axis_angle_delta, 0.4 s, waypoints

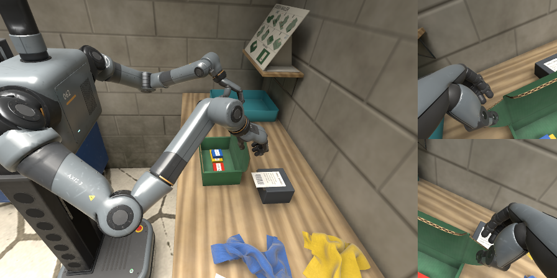R 660 -76 226, 2 31 -95, 100 -1 2, 24, tips 17 26 124, 25 68 125, 6 66 125, -15 69 121. L 660 207 225, 2 -32 -95, -100 0 -2, 24, tips 17 -27 124, 25 -68 125, 6 -67 125, -14 -68 121. Base. Camera 444 -616 662, 11 80 -59, 99 -10 5

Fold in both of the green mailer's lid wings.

right position: 0.1 0.4 -3.4; gripper: 0.9; thumb: 0.0 0.7 0.0; index: 0.0 -0.8 0.0; middle: 0.0 -1.0 0.0; ring: 0.0 -0.7 0.0
left position: 0.1 -0.1 -3.4; gripper: 0.8; thumb: 0.0 -0.8 0.0; index: 0.0 0.8 0.0; middle: 0.0 0.9 0.0; ring: 0.0 0.8 0.0
base: 0.0 0.0 0.0
